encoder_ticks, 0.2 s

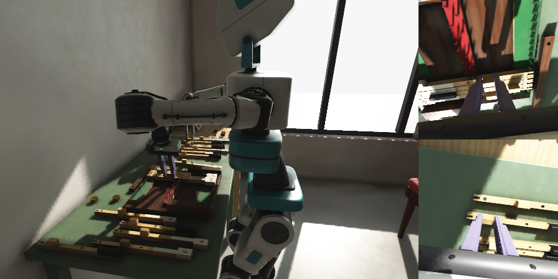R joints 72 72 -84 92 -96 79 -70, 444 -449 33, 0 0 -100, -100 -1 0, 25. L joints 97 38 -112 117 -89 56 -12, 384 72 65, 1 -27 -96, 100 2 0, 25. Torso joints 357. Base. Camera 48 871 525, 19 -92 -34, -98 -20 -1
2869,2867,1095,3090,956,2951,1246,25,3157,2480,774,3380,1030,2688,1914,25,357,0,0,2048

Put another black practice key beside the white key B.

2869,2867,1096,3090,956,2952,1246,15,3155,2482,774,3380,1029,2687,1913,36,357,0,0,2048
